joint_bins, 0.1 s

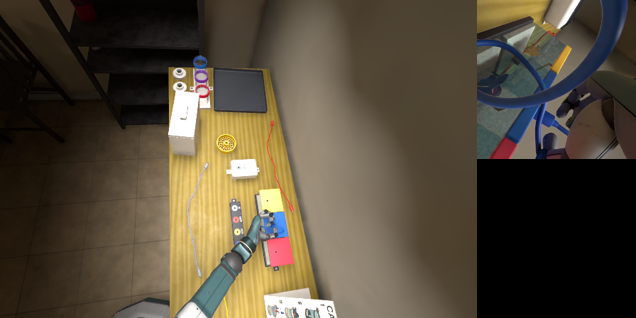R joints 64 84 51 -39 -83, 398 -780 933, -20 -97 -16, 98 -21 3, 14, tips 17 26 107, 17 68 107, 6 43 74. Torso joints 718. Base. Camera 385 -480 1818, 32 -26 -91, -35 -93 14

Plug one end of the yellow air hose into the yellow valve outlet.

128 126 132 126 128 39 128 128 128 128 128 128 128 128 128 128 128 128 128
